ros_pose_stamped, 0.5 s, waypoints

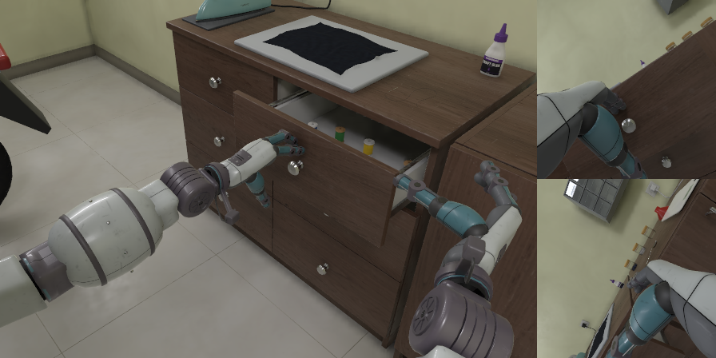R 773 -125 286, 47 88 8, 88 -46 -7, 119, tips 21 -14 152, 30 130 154, 6 130 155. L 807 254 72, 70 2 -71, -71 -2 -70, 119, tips 21 14 152, 30 -129 154, 6 -130 155. Camera 201 -342 700, 55 58 -60, 73 -69 0
right_pose: {position: {x: 0.7726, y: -0.1252, z: 0.2864}, orientation: {x: -0.593, y: -0.326, z: -0.617, w: 0.402}}
right_gripper: {position: 0.1190}
right_thumb: {thumb_x: 0.0213, thumb_y: -0.0135, thumb_z: 0.1519}
right_index: {index_x: 0.0300, index_y: 0.1295, index_z: 0.1536}
right_middle: {middle_x: 0.0057, middle_y: 0.1302, middle_z: 0.1545}
left_pose: {position: {x: 0.8067, y: 0.2544, z: 0.0723}, orientation: {x: -0.662, y: 0.648, z: -0.264, w: 0.270}}
left_gripper: {position: 0.1190}
left_thumb: {thumb_x: 0.0214, thumb_y: 0.0137, thumb_z: 0.1519}
left_index: {index_x: 0.0296, index_y: -0.1289, index_z: 0.1538}
left_middle: {middle_x: 0.0057, middle_y: -0.1302, middle_z: 0.1546}

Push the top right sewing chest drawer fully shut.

right_pose: {position: {x: 0.7726, y: -0.1253, z: 0.2863}, orientation: {x: -0.593, y: -0.326, z: -0.617, w: 0.402}}
left_pose: {position: {x: 0.8768, y: 0.2546, z: 0.0707}, orientation: {x: -0.659, y: 0.646, z: -0.270, w: 0.274}}
left_thumb: {thumb_x: 0.0214, thumb_y: 0.0135, thumb_z: 0.1519}
left_index: {index_x: 0.0297, index_y: -0.1302, index_z: 0.1531}
left_middle: {middle_x: 0.0058, middle_y: -0.1300, middle_z: 0.1545}
